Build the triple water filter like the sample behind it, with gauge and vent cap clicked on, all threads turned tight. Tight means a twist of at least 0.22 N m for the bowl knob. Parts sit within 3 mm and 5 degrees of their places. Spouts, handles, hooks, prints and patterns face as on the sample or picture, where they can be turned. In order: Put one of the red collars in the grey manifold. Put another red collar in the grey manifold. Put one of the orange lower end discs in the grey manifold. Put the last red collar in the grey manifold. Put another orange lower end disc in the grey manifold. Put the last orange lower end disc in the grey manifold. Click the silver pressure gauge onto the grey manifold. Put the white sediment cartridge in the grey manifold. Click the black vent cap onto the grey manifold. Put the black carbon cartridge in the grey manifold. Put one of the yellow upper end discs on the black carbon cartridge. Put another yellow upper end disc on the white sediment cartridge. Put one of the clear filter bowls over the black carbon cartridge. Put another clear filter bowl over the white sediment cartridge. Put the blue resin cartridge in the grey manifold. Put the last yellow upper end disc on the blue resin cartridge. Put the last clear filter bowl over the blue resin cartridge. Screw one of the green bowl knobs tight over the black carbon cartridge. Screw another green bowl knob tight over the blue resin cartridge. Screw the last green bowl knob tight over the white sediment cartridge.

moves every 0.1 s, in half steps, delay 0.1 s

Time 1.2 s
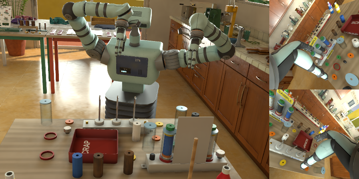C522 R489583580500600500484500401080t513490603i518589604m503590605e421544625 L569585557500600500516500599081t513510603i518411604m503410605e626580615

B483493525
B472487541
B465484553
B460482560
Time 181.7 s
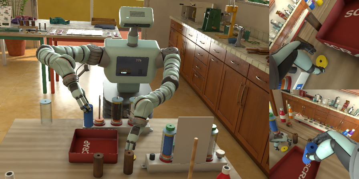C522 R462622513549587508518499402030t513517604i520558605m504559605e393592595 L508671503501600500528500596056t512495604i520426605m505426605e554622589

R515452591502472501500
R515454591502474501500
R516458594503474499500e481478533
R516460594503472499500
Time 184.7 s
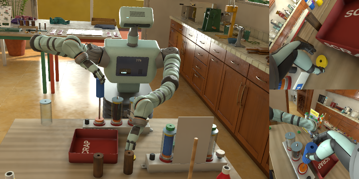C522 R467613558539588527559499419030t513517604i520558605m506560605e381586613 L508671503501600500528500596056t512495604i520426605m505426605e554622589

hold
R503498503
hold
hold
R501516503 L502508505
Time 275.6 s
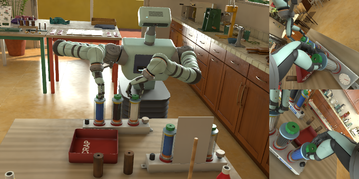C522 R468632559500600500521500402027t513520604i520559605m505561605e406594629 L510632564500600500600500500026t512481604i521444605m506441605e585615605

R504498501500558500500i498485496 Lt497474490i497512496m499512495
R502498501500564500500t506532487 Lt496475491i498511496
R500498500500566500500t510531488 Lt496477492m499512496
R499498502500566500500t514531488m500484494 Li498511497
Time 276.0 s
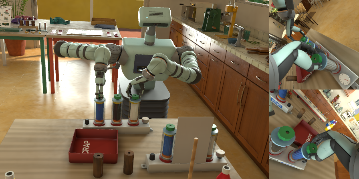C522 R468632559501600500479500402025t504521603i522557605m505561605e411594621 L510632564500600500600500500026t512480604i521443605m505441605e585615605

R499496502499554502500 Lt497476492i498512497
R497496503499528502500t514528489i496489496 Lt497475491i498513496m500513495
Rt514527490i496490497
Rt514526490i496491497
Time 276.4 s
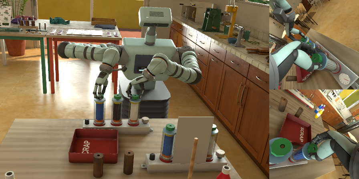C522 R469632558500600499451500413024t507522603i522555604m506562605e415593617 L510632564500600500600500500026t513480604i521443605m505441605e585615605

Rt515526490
R499496504500500500500m498483494 L499496504500500500500
hold
hold
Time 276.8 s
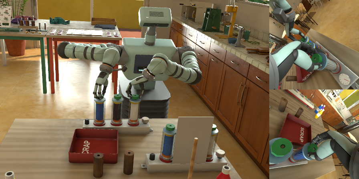C522 R469632558500600499452500412024t510522604i520556605m505562605e415593616 L510632564499600500600501500026t513480604i521444605m505441605e585615605

L501496503
R499496504500500500500 L500496504
Rt513526490
R499496504
hold
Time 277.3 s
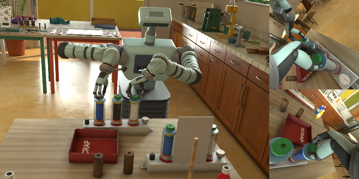C522 R469632558500600499453499411024t511522604i520556605m504562605e415593617 L510632565500600500600500500026t512480604i521444605m505441605e585615605

R500496504500500500500 L500496504500500500500
Rt507522491i498490497
Rt497513495m501483493
Rt492504499i499493498m501488496
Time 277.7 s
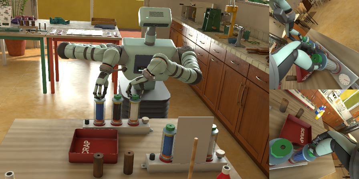C522 R469632557500600499454499411001t524542597i519552604m504559604e415594616 L510632564500600501600500501026t512481604i521444605m505441605e586615605

Ri499494498
Rt494501500 Lt498476492i497511497m500512496
Rt494497502i499497499m500491497 Lt499488497i498505499m500506498
Rt492484506i500506501m500499499 Lt500501500i501500500m500501500
Rt490471507i501514501m501507500 Li501499500m500499500
Rt489467506i501516501m501509500 Lt499501500i501499500m500498500
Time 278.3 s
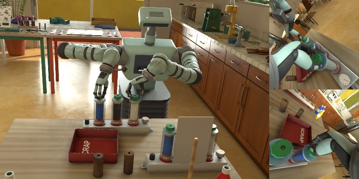C522 R469632557500600499453499412006t524540599i519555604m505561605e415593616 L510632564500600501600500501028t513482604i521443605m505441605e586615605

Rt487464505i501513501m501510501 Lt499501500i500498500m500498500
Rt486461504i500506501m500505501 Lt499503500i500497500m500497500
Rt484460501i500502500 Lt500509500i499490500m500491500
Rt495492500 L501496503i499490500
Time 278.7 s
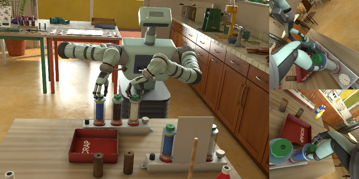C522 R469632559500600499453499412052t513506604i520570606m506570606e415593617 L509632565500600500600500500034t512485604i522440605m505437605e585615605

Rt500506501 Lt500506500m500495500
Rt503512502 Lt500502500i499497500m500498500
Li499499500
Rt501504500
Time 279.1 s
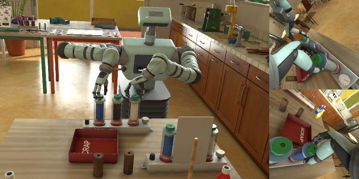C522 R469632558500600500453500412051t512506605i520570605m506570606e415593616 L510633565500600501600500500048t512491604i521431605m505431605e585615605

hold
R501496503
hold
hold
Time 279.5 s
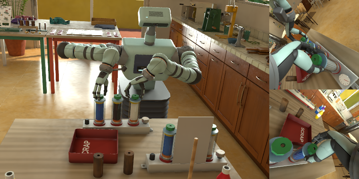C522 R469632558500600499453500411048t512509605i520570605m506570606e415593616 L510632565500600500600500500049t512491604i520431605m505430605e585615605

hold
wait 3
R499482504500504500500 L504482501
R494460504500506500500t500499500i500501500m500501500 L504458500498500499500i500499500
R487444506500494500500t500494500i500506500m500506500 L517436506498498499500t500505500i500494500m500494500
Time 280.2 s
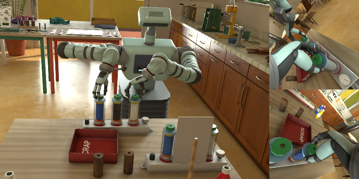C522 R469630558500600500452500412048t512509605i520570605m506570606e415592617 L510630564500600500600500500049t512491604i520431605m505430605e585612605

R478436509500478500500 L536422518500492500500
R465438513500468500500 L553424529500490500500t500505500i500495500
R455446513500464500500 L564440535500490500500
R450456513500466500500 L558462532500492500500
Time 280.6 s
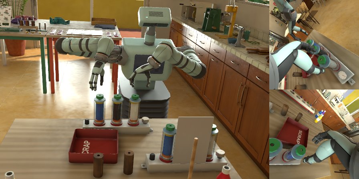C522 R462617560500600500468500405059t512504605i520575605m506576606e408588627 L518615568500600499600500506059t512496604i520425605m505425605e596604605

R448466515500468500500 L544486525502494501500
R455480513500474500500 L527498514
R467494509500482500500
R481500506499490502500 L503498503
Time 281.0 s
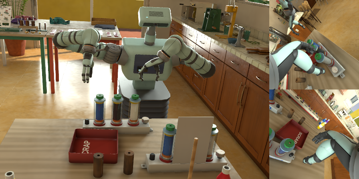C522 R451612562501600500490500401060t512503605i520576605m506576606e403584640 L526612573500600500599500510060t512497604i520425605m505425605e603605606

R495500502499496502500
hold
R503496503
hold
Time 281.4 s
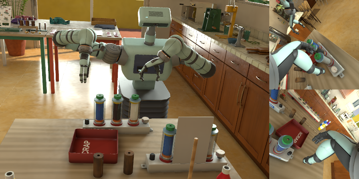C522 R450612562500600500493500400060t512503605i520576605m506576606e403584641 L526612573500600500600500510060t512497604i520425605m505425605e603605606

hold
hold
hold
hold
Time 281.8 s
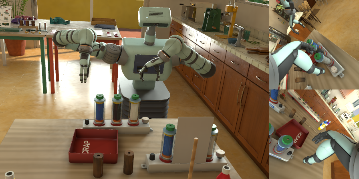C522 R450612562500600500493500400060t512503605i520576605m506576606e403584641 L526612573500600500600500510060t512497604i520425605m505425605e603605606

hold
hold
hold
hold
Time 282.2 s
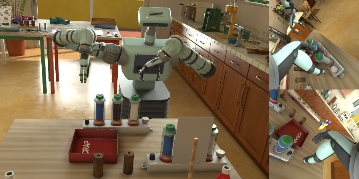C522 R450612562500600500493500400060t512503605i520576605m506576606e403584641 L526612573500600500600500510060t512497604i520425605m505425605e603605606

done
